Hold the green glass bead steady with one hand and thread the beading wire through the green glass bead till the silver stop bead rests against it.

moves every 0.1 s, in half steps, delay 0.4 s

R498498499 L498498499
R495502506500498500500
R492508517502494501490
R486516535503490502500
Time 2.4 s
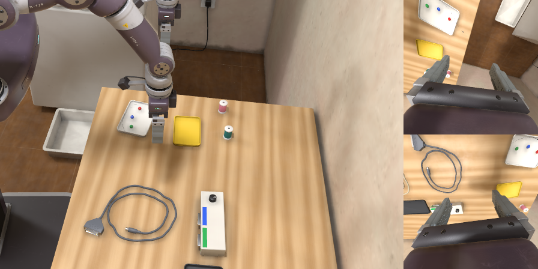C548 R485751479499600500495500600094e441640471 L486750577500600500495500600094e440641568

R481524554505484504489
R476532570505478506500
R472538582505474506490
R472542589507472508500
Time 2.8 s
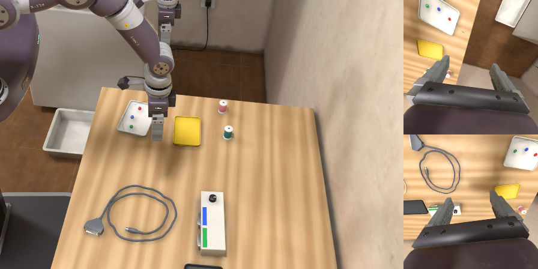C548 R484752481498600501492499600084e441640472 L486750577500600500495500600094e440641567

R470542591508472506490
R470542588508472506500
R469542590507472508490
R470542591508472509500
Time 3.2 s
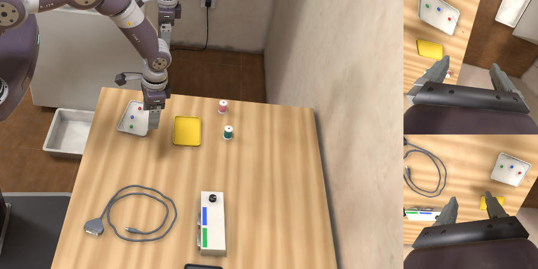C548 R479760497493600503475495597063e443646480 L486750577500600500495500600094e440641567

R470542591509472507489
R470542588508472506500
R471542586508472506494
R473544578508474506500
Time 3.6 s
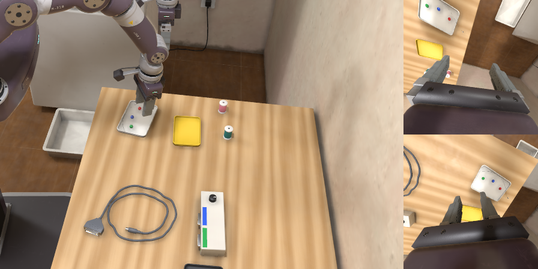C548 R472770517486599505455489589043e443656493 L486750577500600500495500600094e440641567

R479544567508478506500
R482546552508484503500
R486548537506488502500
R490544525504490501500
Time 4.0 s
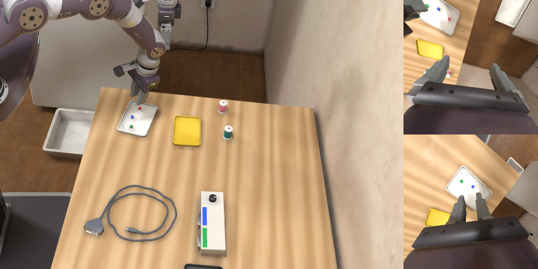C548 R466780537479598506438482577026e442669505 L486750577500600500495500600094e440641567

R493540519504492501500
R495530514
R497520508503498500500
R498510503502498501500
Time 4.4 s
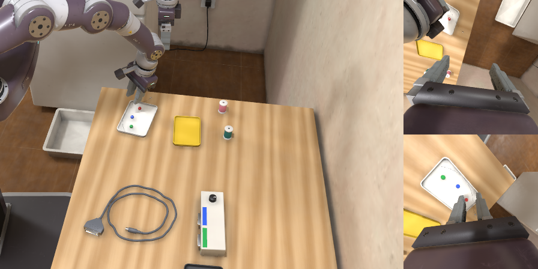C548 R463790547475597506430478568026e440684511 L486750577500600500495500600094e440641567

hold
hold
hold
hold
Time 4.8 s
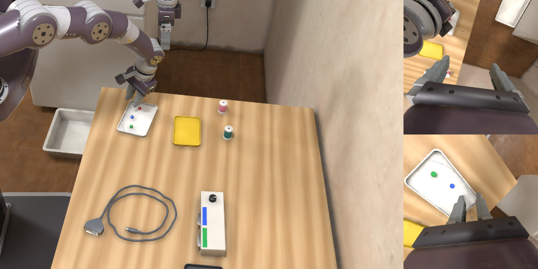C548 R462797550474596506428476565026e439693512 L486750577500600500495500600094e440641567

R498498499
R498498499501500498485
R497500498
hold
R496502495500498500500
R496506495
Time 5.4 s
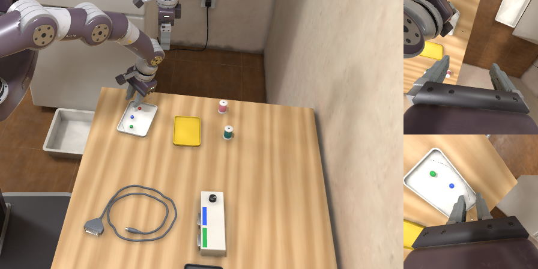C548 R462797550474596507428476565026e439694512 L486750577500600500495500600094e440641567

R495508494501498498500
R495506494501498498500
R494506495
R495506496500498500500
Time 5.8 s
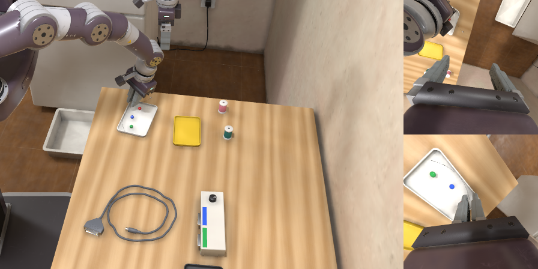C548 R462798550474596507427476564011e439694512 L486750577500600500495500600094e440641567

R495506496
R497506498
R497508498
R497506498
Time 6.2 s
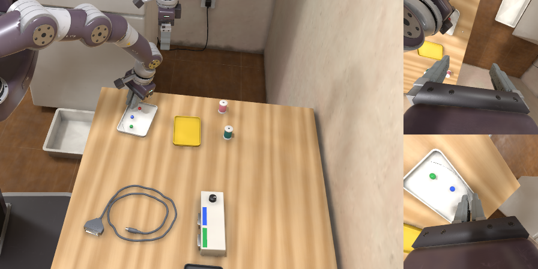C548 R461800549474596507427476563011e439695512 L486750577500600500495500600094e440641567

R498504499
R498504499
hold
hold
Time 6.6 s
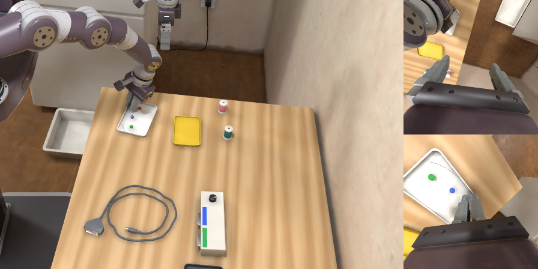C548 R460802549474596506426476563011e439697512 L486750577500600500495500600094e440641567

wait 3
R497496498
hold
R497496498
hold
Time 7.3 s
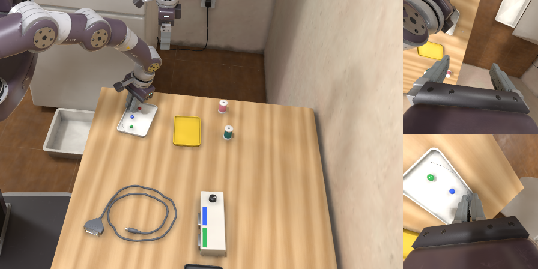C548 R460803549474596507426476563011e439698512 L486750577500600500495500600094e440641567

hold
R497498498500500500489
R497500498
hold
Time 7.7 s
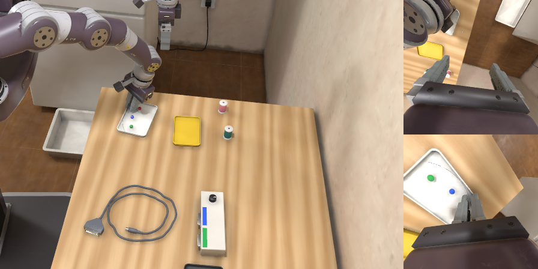C548 R460802549474596507426476563011e438698512 L486750577500600500495500600094e440641567

hold
hold
hold
R500494497500500497500
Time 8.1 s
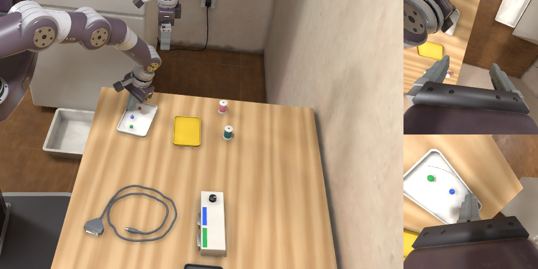C548 R460802549474596507426476563000e438698512 L486750577500600500495500600094e440641567

R500492497
R498490499498500499500
R500486497497500498500
R501482498496498495500
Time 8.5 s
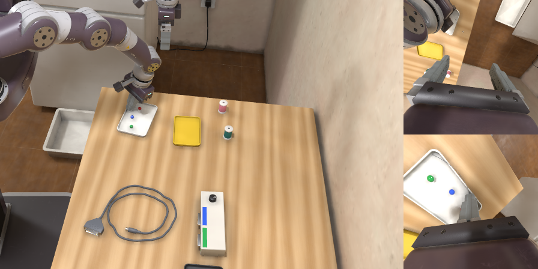C548 R460803549474596507426476563000e438698512 L486750577500600500495500600094e440641567

R502482497495498494500
R502478497493500492500
R502478497493498492500
R504476495493498492500
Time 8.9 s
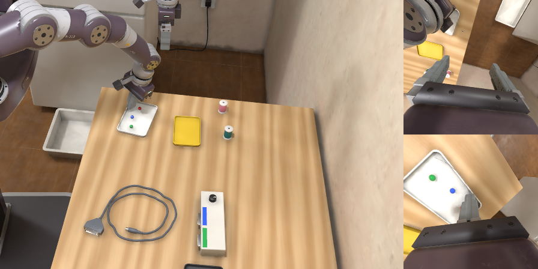C548 R460801549476597505426478563000e438695513 L486750577500600500495500600094e440641567

R505476494493498489500
R505476494493498489500
R505474496493498492500
R505474494493496492500
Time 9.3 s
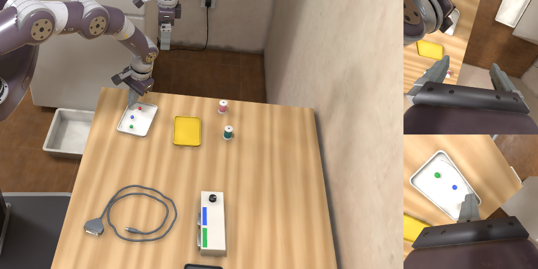C548 R461797548481598501424485563000e437690514 L486750577500600500495500600094e440641567

R508474493495494494500
R508472493495494496500
R506472495497492498500
R505474494497492498500
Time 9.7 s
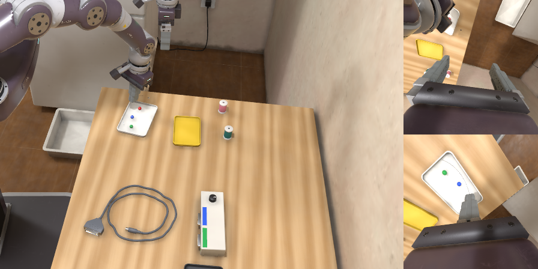C548 R463792548488599496422493563000e436684516 L486750577500600500495500600094e440641567

R505474494498492499500
R505476494498492499500
R505480496
R502484497500496500500
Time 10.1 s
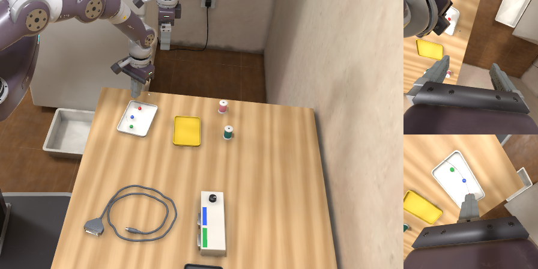C548 R465786547492599492419498559000e435679516 L486750577500600500495500600094e440641567

R501488496
R501492496500498500500
hold
hold
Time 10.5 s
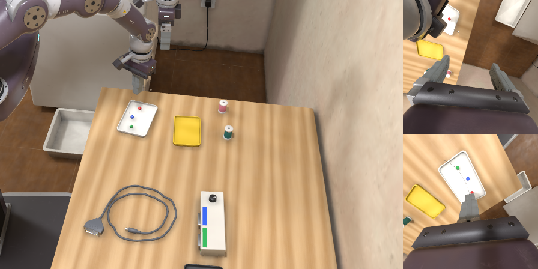C548 R466781546494599491416500555000e435675516 L486750577500600500495500600094e440641567

hold
hold
hold
hold
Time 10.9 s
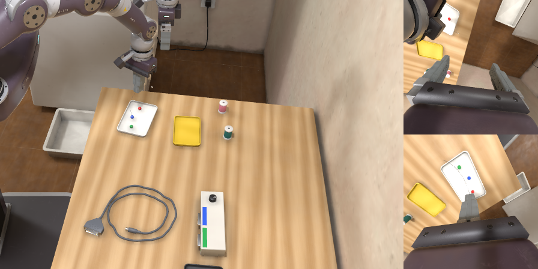C548 R467780546494599491415500553000e435674515 L486750577500600500495500600094e440641567

hold
R501498493501498498500
R504498485501496498500
R510498475500492500500
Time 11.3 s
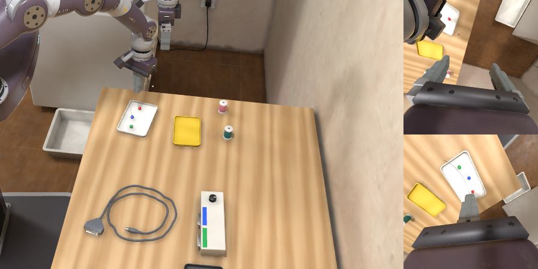C548 R467780546494599490415500553000e435674515 L486750577500600500495500600094e440641567

R514500465500490500500
R520500455498488499500 L496500495503504500500
R524500446498484499500 L495504491505508496484
R526502444500482500500 L494508485509512495500
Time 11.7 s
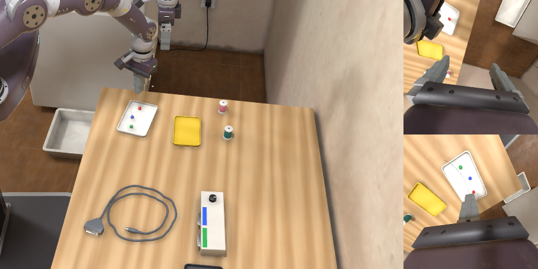C548 R468780544494599491414500552000e435673515 L486750577500600500495500600094e440641567

R527504442500484500500 L492510481513518493481
R527508442498484499500 L488514476516524492500
R528512448498484499500 L487518475517528491494
R527518452500488500500 L488518473516530489500
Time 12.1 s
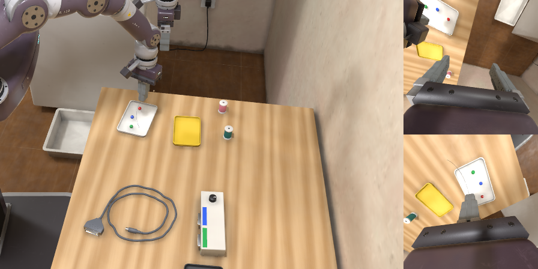C548 R472780535495599490410500543000e439672510 L486751577501600502498498600089e440641566

R526524457500488500500 L488518473513530490496
R526528460498488499500 L489518471510532490500
R522530462498492499500 L486518472510532490496
R516530467501494498500 L486518472507534491500
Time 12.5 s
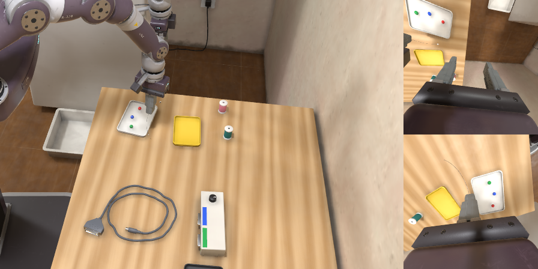C548 R479782523496599489405500531000e443672504 L484754572508599512515487598064e439640561

R510530470501494498500 L488516470505534491496
R504532472498494499500 L486518472503534490500
R499532479 L486518472502534491497
R495528484501498498500 L485518473499534494500
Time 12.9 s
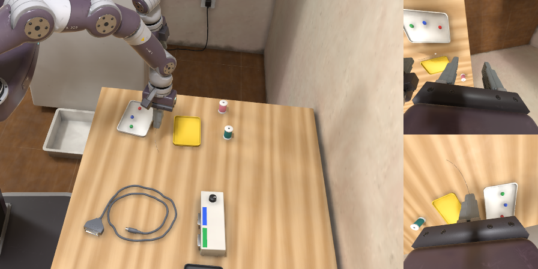C548 R485789515497599489403499524000e448678499 L482759566519597517536477590056e437642555

R492526484501498498500 L485520473496536495497
R493524487 L486520472495536496500
R490522490 L484520472495534496497
R493518492 L484520472492534497500
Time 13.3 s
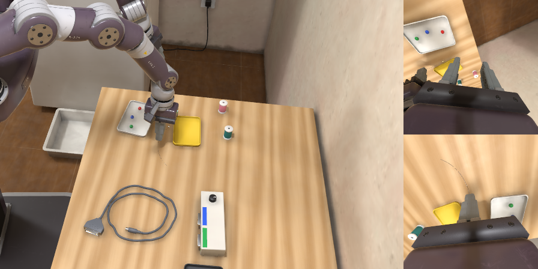C548 R486796509497599489402500520000e449684496 L479763559529595513557472577049e430647553

R496512495 L485518473491534498500
R495508496 L485518473490534500500
R497504498500500500524 L485518473489534501495
L485520473489534504500
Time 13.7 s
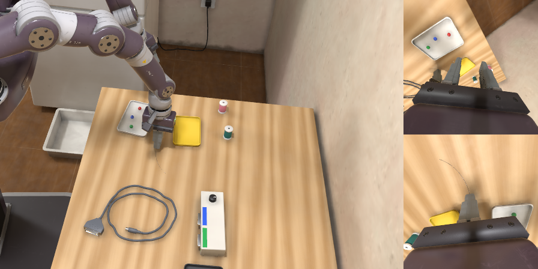C548 R485802506498599489402500519000e450688495 L476768553534594501575472560043e424652553

L485520473489534504500
R498500499 L487518475486532505500
L487518475485532506496
R498496496501496498500 L485520473487532507500
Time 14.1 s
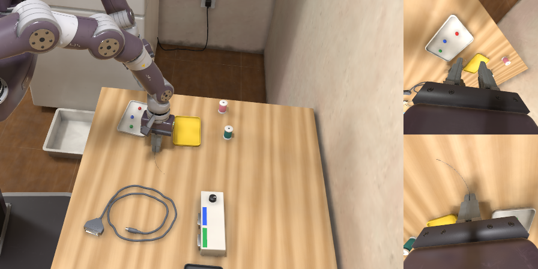C548 R484804505498599489402500519015e450690494 L473773547532593485588476541038e424656555

R498492493503492500500 L485520473487530507500
R498490486506486499500 L485520471487528510500
R497492480508482499500 L484524468487528510494
R500494477510480500500 L483530467488524509500
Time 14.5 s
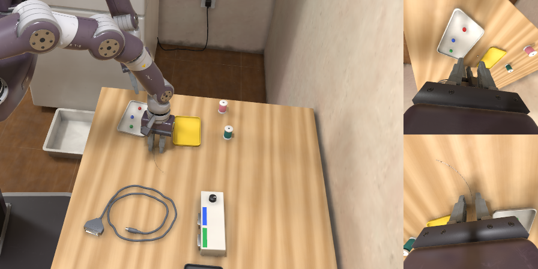C548 R484805505498599489402500519024e450690494 L470777541523592469597483519034e430660558

R497498475510478500500 L483536464491520508500
R499498479508482499500 L484540465492518507500
R499498484506486499500 L484542468492516507500
L487536475492514507500
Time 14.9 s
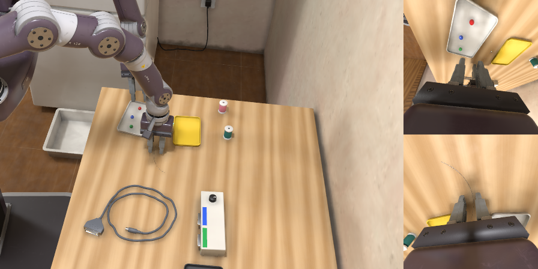C548 R484803503500600493400500509024e450686492 L467782535507590456600491498028e437666559

L489530481492514507500
R498498499 L491522488495510504500
L495514494496506502500
hold
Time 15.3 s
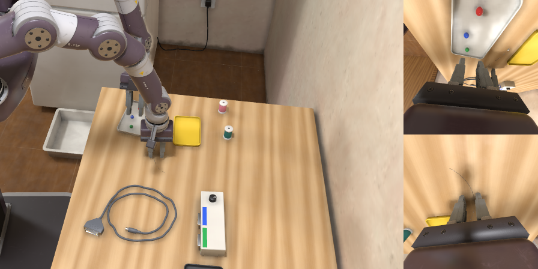C548 R484803499500600499400500496024e452684487 L464790529496587451599496486028e442676556

hold
L498498499
hold
hold
